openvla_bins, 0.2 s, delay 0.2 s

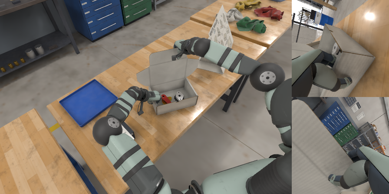R 162 -219 889, 0 39 92, -26 -89 38, 20, tips 13 22 104, 18 55 105, 3 55 105, -11 57 102. L 48 29 967, 4 35 93, -95 29 -7, 19, tips 12 -23 104, 18 -53 106, 3 -55 105, -11 -54 102. Base. Camera 814, -7 -64 -76

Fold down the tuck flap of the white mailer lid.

128 130 130 126 129 127 24 128 130 128 128 126 128 128 126 128 128 126 128 128 128 128 128 128 128 0 128 125 128 128 131 128 128 130 128 128 130 128 128 128 128
